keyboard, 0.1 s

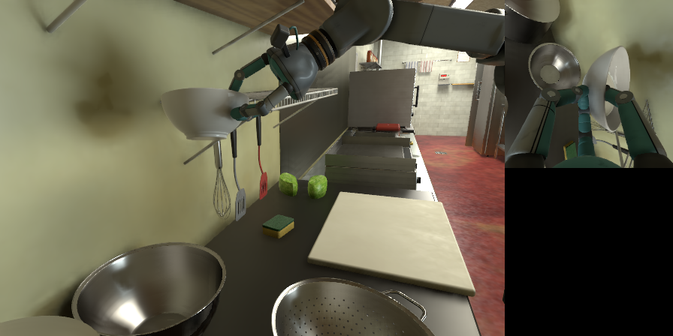R -30 40 518, -84 54 0, -25 -38 89, 2, tips 0 -8 143, 4 8 144, -8 -5 141. Camera 485, -1 27 96, 100 4 0

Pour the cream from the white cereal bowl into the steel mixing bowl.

> a12 f16 s10 q1 z28 index 0 -1 -1
